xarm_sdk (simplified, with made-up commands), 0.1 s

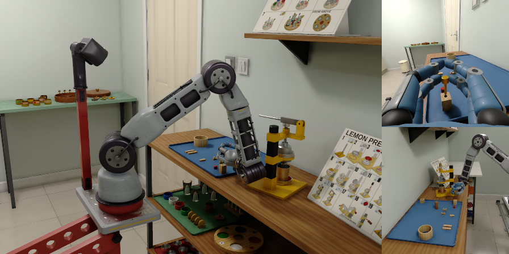R 795 55 937, 20 98 2, 98 -20 -3, 0, tips 18 -7 146, 18 6 146, -18 13 147, -18 -15 147. Base. Camera -102 -1180 1449, 49 83 -26, 86 -50 1
arm.set_servo_cartesian([795.4, 55.1, 936.9, -61.7, -87.8, -39.8])
arm.set_gripper_position(0)
arm.move_thumb(18.1, -7.3, 146.2)
arm.move_index(18.4, 5.6, 146.2)
arm.move_middle(-18.4, 13.2, 146.9)
arm.move_ring(-18.4, -14.9, 146.6)
base.move(0.0, 0.0, 0.0)

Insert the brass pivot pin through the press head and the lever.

arm.set_servo_cartesian([807.2, 35.5, 961.7, -134.4, -76.1, 30.1])
arm.set_gripper_position(3)
arm.move_thumb(18.0, -4.2, 144.9)
arm.move_index(18.4, 1.1, 144.6)
arm.move_middle(-18.4, 6.9, 144.7)
arm.move_ring(-18.4, -9.3, 144.7)
